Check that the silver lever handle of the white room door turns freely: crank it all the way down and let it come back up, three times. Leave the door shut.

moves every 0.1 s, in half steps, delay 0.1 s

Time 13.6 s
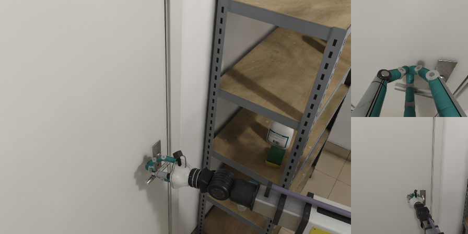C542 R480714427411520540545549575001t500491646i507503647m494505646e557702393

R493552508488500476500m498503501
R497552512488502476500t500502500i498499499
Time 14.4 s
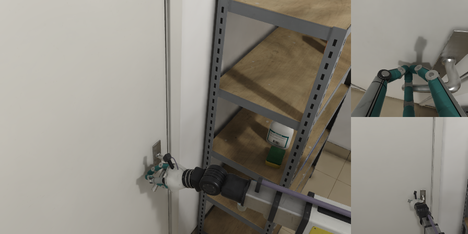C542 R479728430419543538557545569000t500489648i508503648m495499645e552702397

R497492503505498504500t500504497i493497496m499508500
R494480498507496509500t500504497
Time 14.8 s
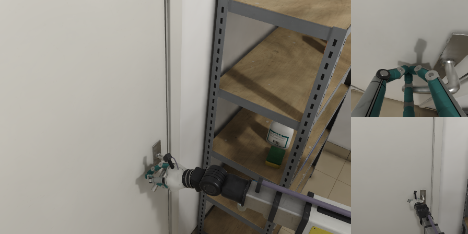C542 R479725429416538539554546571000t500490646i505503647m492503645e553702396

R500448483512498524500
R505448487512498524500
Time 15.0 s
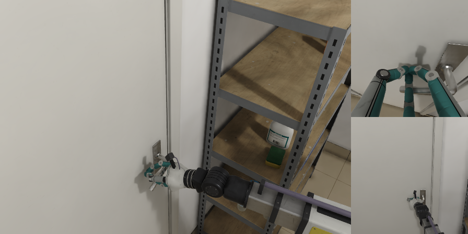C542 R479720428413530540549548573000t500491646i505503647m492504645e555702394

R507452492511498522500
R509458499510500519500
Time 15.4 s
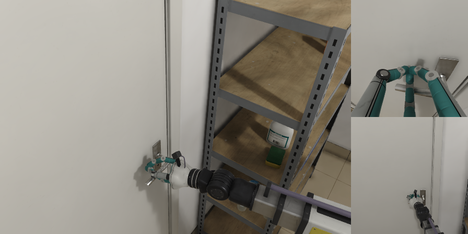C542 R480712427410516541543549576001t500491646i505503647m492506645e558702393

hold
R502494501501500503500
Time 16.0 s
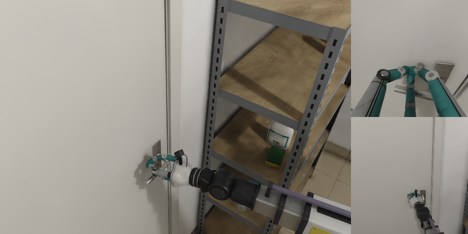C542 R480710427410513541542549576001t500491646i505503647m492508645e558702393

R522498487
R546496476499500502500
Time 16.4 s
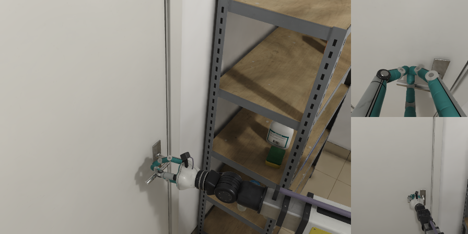C542 R488709423409512541541550576001t500491646i505503647m492508645e566702388

R536498426500492500500t500484506i512507505m487509506
R506498416500488500500t500451508i543524507m458526508
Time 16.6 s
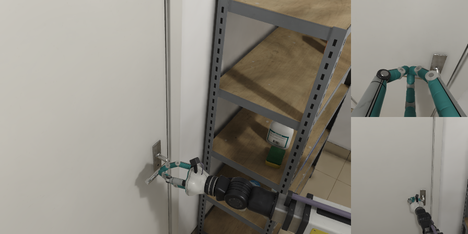C542 R493709415408512538539550577006t500488648i506504647m490510647e572702383

R479500407500484500500t500436502i562536501m440534501
R470500404500482500500t500446495i553530495m450527495
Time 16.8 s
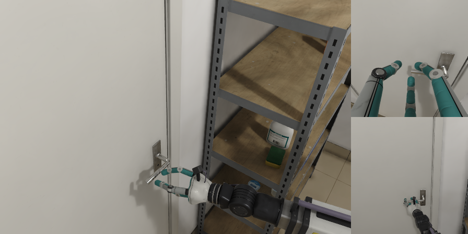C542 R491709406407512534535550579087t500447654i541524655m456530655e572702378

R471500411500484500500t500470492m473513492
R478500426500488500500i512507495
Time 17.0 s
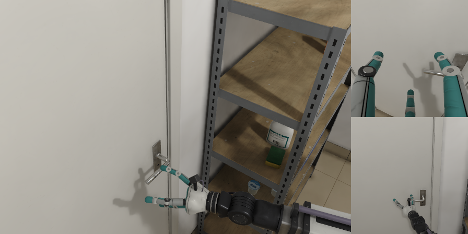C542 R488709397405512528530550581142t500420649i567539649m431543649e571702373

R487500456500492500500t500497498m498500498
R494500483m497500498
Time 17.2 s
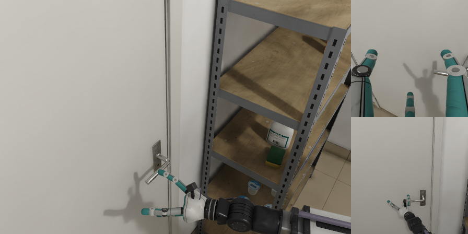C542 R487709392404512525528550582142t500417647i571541647m433541650e570702370

Rm496501497
Rm496501497
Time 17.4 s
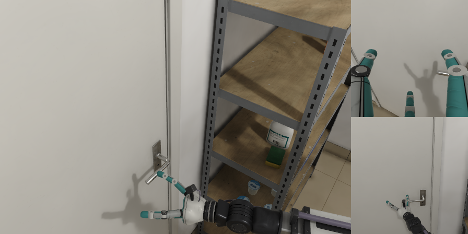C542 R487709391404512525527550582142t500417647i571541647m433540650e570702370

Rm496502497
Rm496502497
Rt500501500m496502496
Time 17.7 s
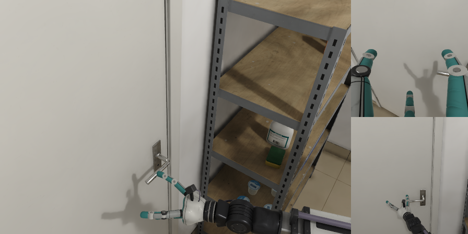C542 R487709391404512525527550582142t500417647i571541647m433539650e570702370

hold
hold
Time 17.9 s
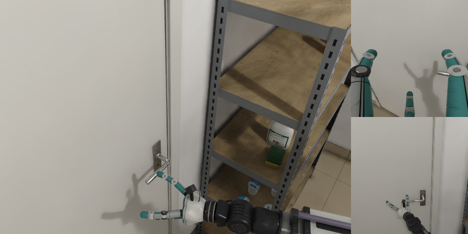C542 R487709391404512525527550582142t500418647i571541647m432540649e570702370

Rm497501498
hold
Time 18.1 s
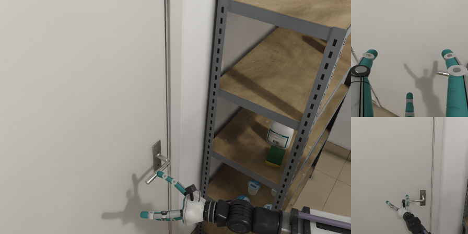C542 R487709391404512525527550582142t500418647i571541647m430541647e570702370

hold
hold
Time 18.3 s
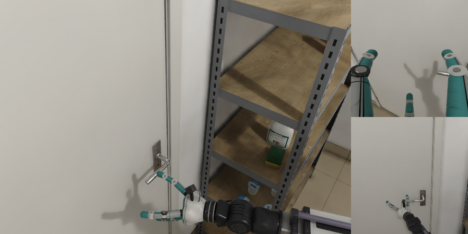C542 R487709391404512525527550582142t500418647i571541647m429541647e570702370

hold
hold
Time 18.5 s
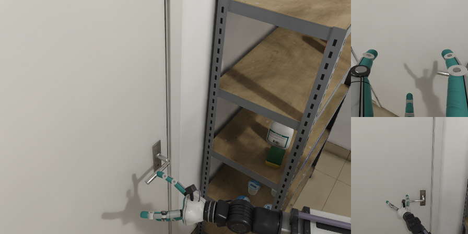C542 R487709391404512525527550582142t500418647i571541647m429541647e570702370

hold
hold
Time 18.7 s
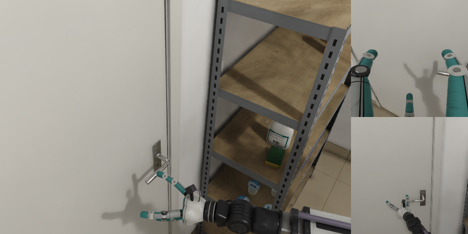C542 R487709391404512525527550582142t500418647i571541647m429541647e570702370

hold
hold
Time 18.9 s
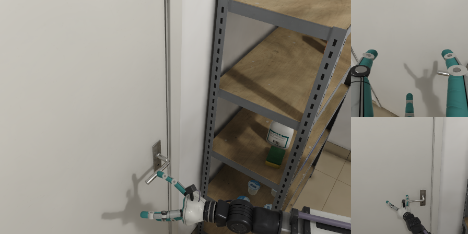C542 R487709391404512525527550582142t500418647i571541647m429541647e570702370

done
